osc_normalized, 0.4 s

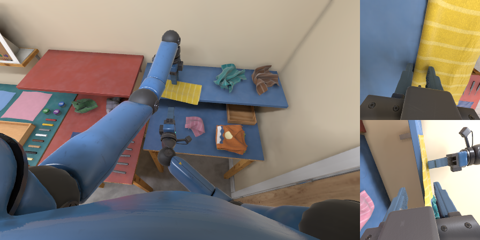R 504 94 1127, 99 6 -10, 10 1 99, 54. L 711 101 1152, -1 -5 -100, -99 12 1, 29. Base. Camera 98 7 1754, 51 6 -86, 11 -99 0

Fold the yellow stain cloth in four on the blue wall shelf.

[0.000, 0.000, 0.000, 0.000, 0.000, 0.000, -0.14, -0.004, -0.001, -0.008, 0.000, 0.000, 0.000, 0.39, 0.000, 0.000, 0.000]
